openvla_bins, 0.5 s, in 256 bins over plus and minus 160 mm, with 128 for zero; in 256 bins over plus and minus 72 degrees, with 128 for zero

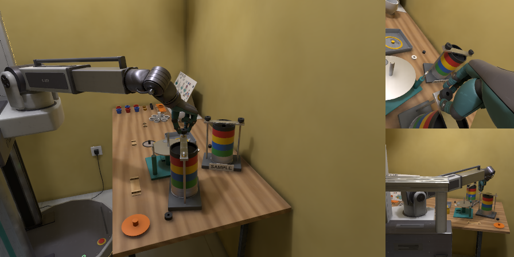R -34 3 856, -2 90 43, 77 -26 58, 20, tips 15 29 122, 24 64 123, 6 64 122, -8 29 65, -17 31 56. Base. Camera 1376, 0 -91 -40

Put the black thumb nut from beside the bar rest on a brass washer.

128 128 128 128 128 128 13 128 128 128 128 128 128 128 128 128 128 128 128 128 128 128 128 128 128
